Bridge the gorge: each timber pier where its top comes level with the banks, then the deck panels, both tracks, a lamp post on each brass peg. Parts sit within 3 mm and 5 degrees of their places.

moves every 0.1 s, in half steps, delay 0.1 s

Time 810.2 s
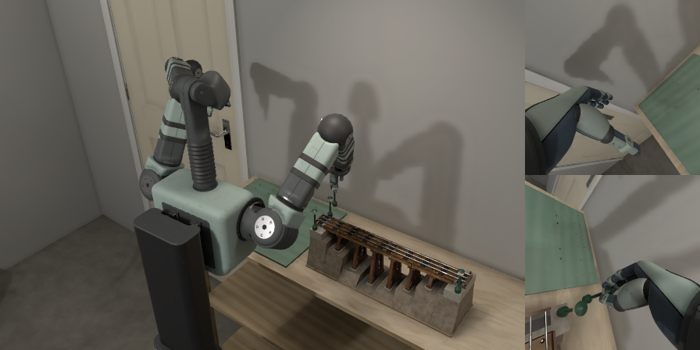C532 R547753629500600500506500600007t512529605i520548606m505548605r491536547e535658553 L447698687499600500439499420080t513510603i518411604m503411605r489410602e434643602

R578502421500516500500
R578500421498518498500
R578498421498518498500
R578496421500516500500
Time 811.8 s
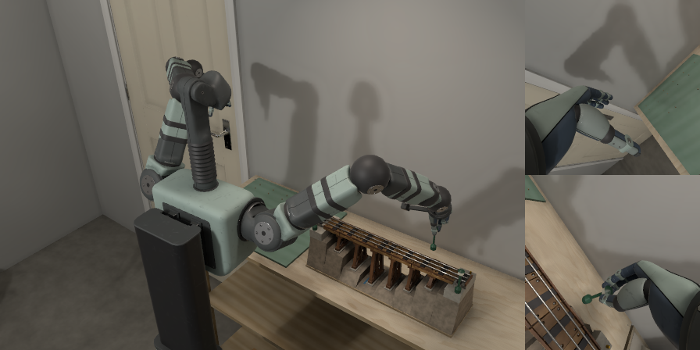C532 R614749562500600500552500585007t512529605i520548606m505548605r491536547e549665509 L448698687499600500439499420080t513510603i518411604m503411605r489410602e434643602

R576482421500516500500
R573486425500516498500
R556502440500514498500
R537520459500510498500
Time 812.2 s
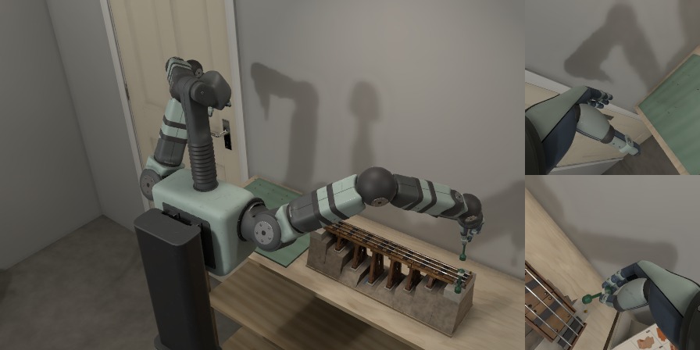C532 R630746546501600500562499578007t512529605i520548606m505548605r491536547e553670505 L448698687499600500439499420080t513510603i518411604m503411605r489410602e434643602

R519524477
R505520491
R498510500
R494504501
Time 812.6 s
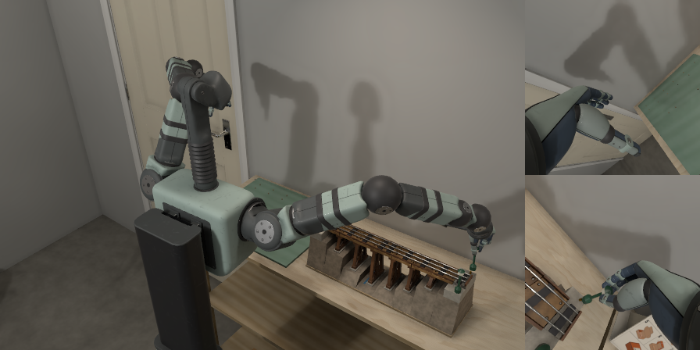C532 R635751542501600500564499577007t512529605i520548606m505548605r491536547e555676504 L448698687499600500439499420080t513510603i518411604m503411605r489410602e434643602

R496500501i498491496m500496498r500501499
hold
hold
hold
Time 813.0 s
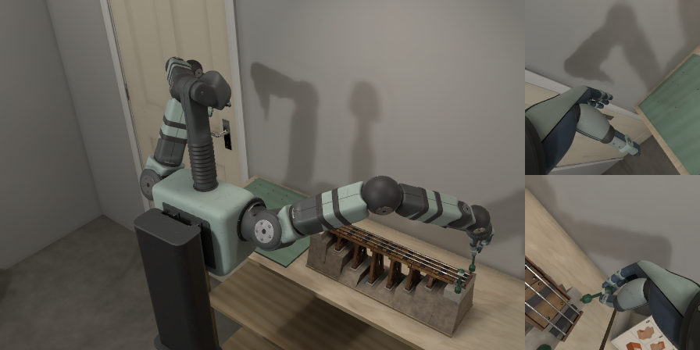C532 R635752542501600500564499577007t512529605i520548606m505548605r491536547e556676504 L448698687499600500439499420080t513510603i518411604m503411605r489410602e434643602

hold
hold
R494496501
R492496501
R492496501
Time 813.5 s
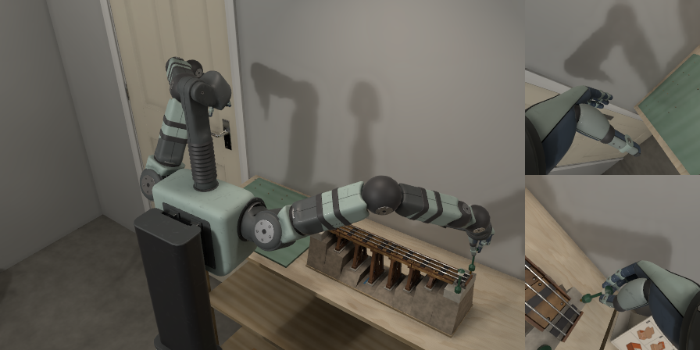C532 R634752542501600500564499577007t512529605i520548606m505548605r491536546e556676504 L448698687499600500439499420080t513510603i518411604m503411605r489410602e434643602

hold
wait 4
R498500498
R497504496
R497508496
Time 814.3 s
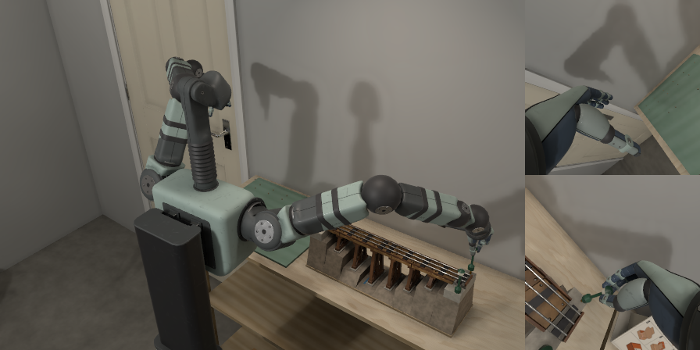C532 R634752542501600500564499577007t512529605i520548606m505548605r491536546e556676504 L448698687499600500439499420080t513510603i518411604m503411605r489410602e434643602

R498510498
R498508500
R496508501
R496508499
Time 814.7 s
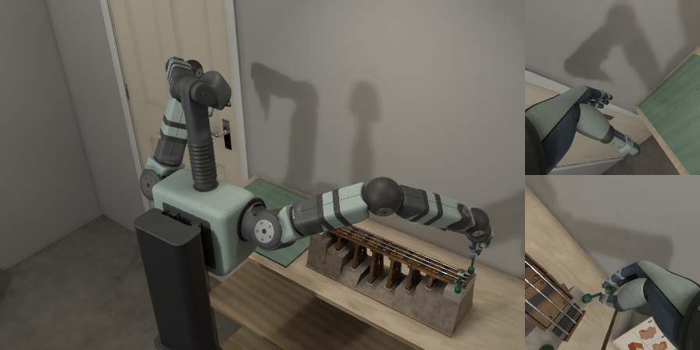C532 R634754542501600500564499577007t512529605i520548606m505548605r491536546e556677504 L448698687499600500439499420080t513510603i518411604m503411605r489410602e434643602

R496510499t503513495i498491497m500495498
hold
hold
R496500499
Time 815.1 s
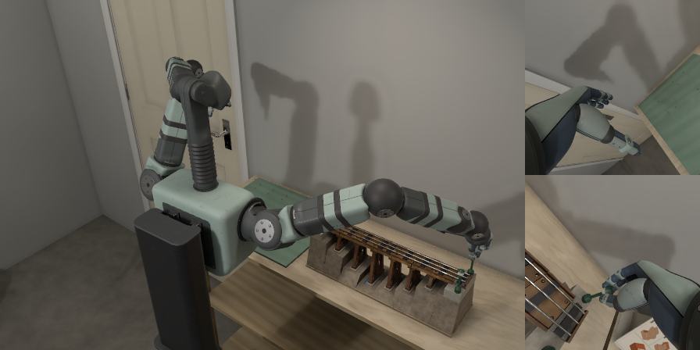C532 R634756542501600500564499577007t512529604i520548606m505548605r491536546e557678504 L448698687499600500439499420080t513510603i518411604m503411605r489410602e434643602

hold
Rt502512496i498492497m500496498
Rt501505499i499496499m500498500
Rt500499500i500501500m500501500
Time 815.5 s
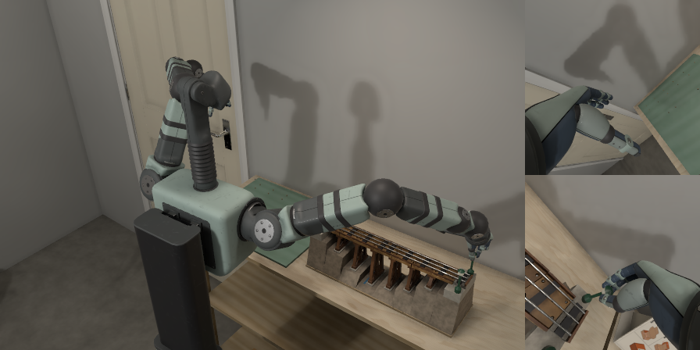C532 R634756542501600500564499577007t512528604i520548606m505548605r491536546e557678504 L448698687499600500439499420080t513510603i518411604m503411605r489410602e434643602

hold
Ri500501500m500501500
Rt500500499i500501500m500502500
Rt500499500i500502500m500503500
Rt500494500i500507500m500508500r500499501
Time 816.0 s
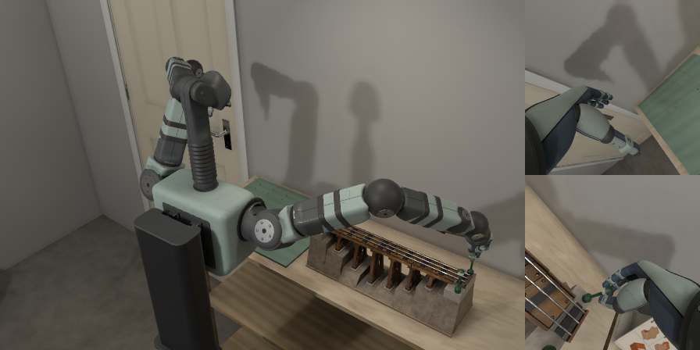C532 R634757542501600500564499577011t512526604i520551606m505550605r491536546e557678504 L448698687499600500439499420080t513510603i518411604m503411605r489410602e434643602

Rt500491500i499510499m500510500r500499504
Rt501493500i499507499m500507500r500499505
Rt501497500r500500505
Rr500499504
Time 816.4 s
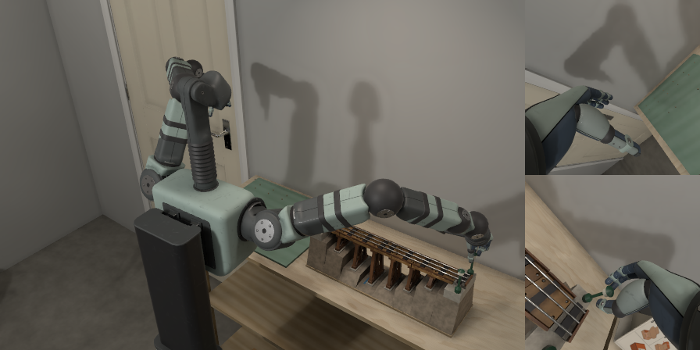C532 R634757542501600500564499577027t512519604i520559605m505559605r491535551e557678504 L448698687499600500439499420080t513510603i518411604m503411605r489410602e434643602

R498496500t500501500r500499504
R496480499
R494458497
R479440481
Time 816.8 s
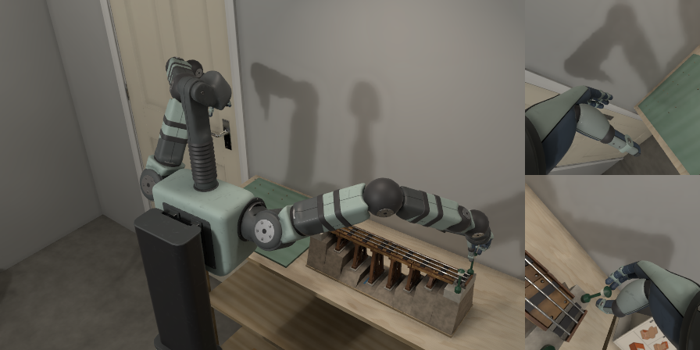C532 R634754542501600500564499577027t513519604i519559605m505559605r491534555e556678504 L448698687499600500439499420080t513510603i518411604m503411605r489410602e434643602

R462434457
R449442434e452446474
R441458421e454446490
R446472429498500502500e464454505
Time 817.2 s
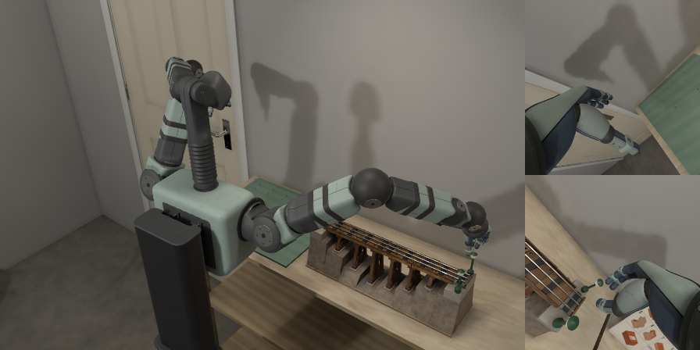C532 R626742531502600500565499576027t513520604i519559605m505559605r491534555e548668499 L448698687499600500439499420080t513510603i518411604m503411605r489410602e434643602

R458480447e477470511
R476488471e489486512
R490496489e499496504
Re502500502
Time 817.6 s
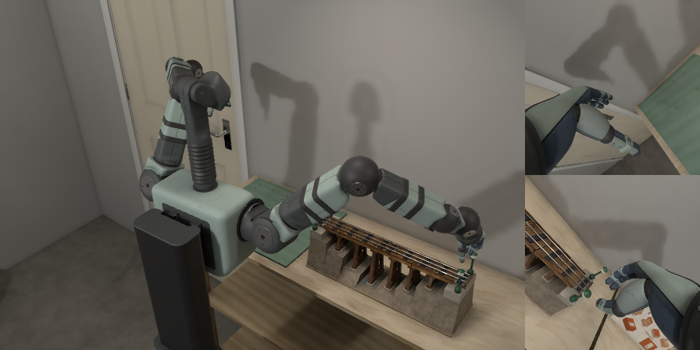C532 R619739522501600500565500576027t513520604i519559605m505559605r491534555e542660501 L448698687499600500439499420080t513510603i518411604m503411605r489410602e434643602

hold
hold
hold
hold
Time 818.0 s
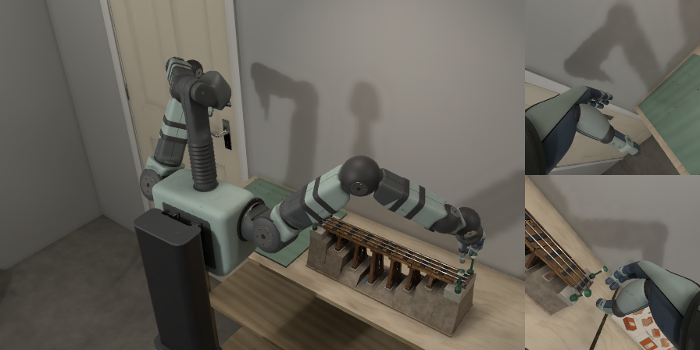C532 R619739522501600500565500576027t513520604i519559605m505559605r491534555e542660501 L448698687499600500439499420080t513510603i518411604m503411605r489410602e434643602

hold
hold
hold
hold
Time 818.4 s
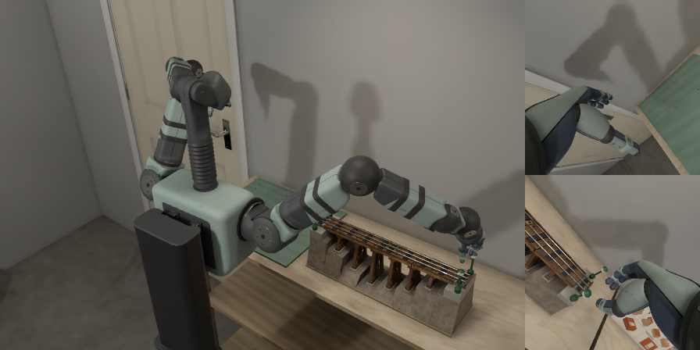C532 R619739522501600500565500576027t513520604i519559605m505559605r491534555e542660501 L448698687499600500439499420080t513510603i518411604m503411605r489410602e434643602

hold
hold
hold
hold
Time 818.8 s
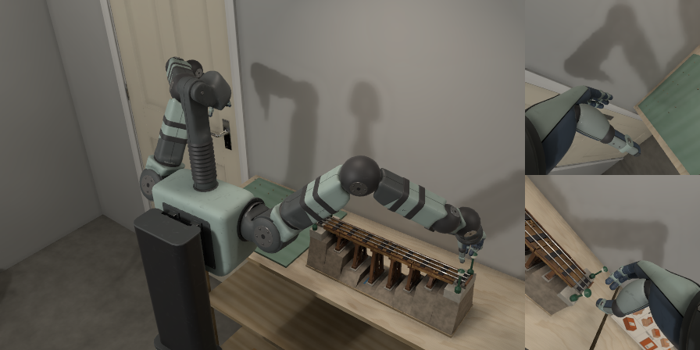C532 R619739522501600500565500576027t513520604i519559605m505559605r491534555e542660501 L448698687499600500439499420080t513510603i518411604m503411605r489410602e434643602

done
